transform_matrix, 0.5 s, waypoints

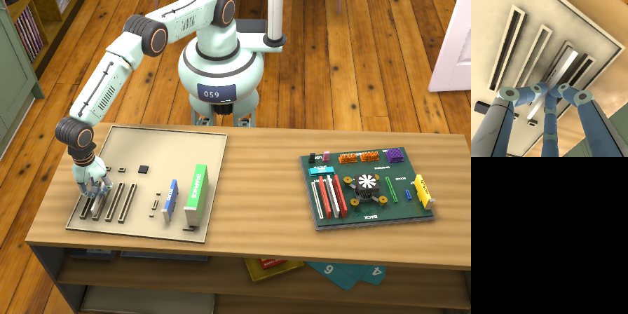R 619 -302 53, 0 0 -100, -6 -100 0, 1, tips 0 -11 145, 4 5 145, -6 6 143. Base. Camera 1472 231 1176, -67 -9 -74, -8 100 -4
matrix: 0.998 -0.058 0.003 0.619 -0.058 -0.998 -0.003 -0.302 0.003 0.003 -1.000 0.053; gripper: 0.001; thumb: 0.000 -0.011 0.145; index: 0.004 0.005 0.145; middle: -0.006 0.006 0.143
base: 0.000 0.000 0.000

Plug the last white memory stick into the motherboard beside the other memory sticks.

matrix: 0.999 -0.050 -0.003 0.618 -0.050 -0.999 -0.008 -0.275 -0.003 0.008 -1.000 0.143; gripper: 0.056; thumb: 0.000 0.028 0.111; index: -0.036 -0.021 0.090; middle: 0.033 -0.019 0.094
